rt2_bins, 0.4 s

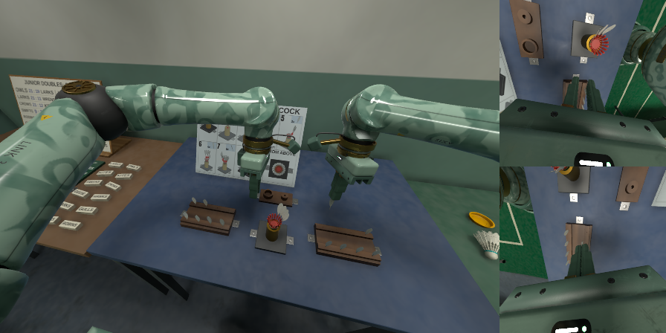R 471 -144 1016, -18 1 -98, 95 27 -17, 0. L 450 62 1005, -24 -1 -97, -97 9 24, 16. Base. Camera 160 16 1353, 73 15 -66, 20 -98 0

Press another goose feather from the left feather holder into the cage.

0 130 201 145 133 154 170 255 127 200 109 120 101 138 218 128 128 128
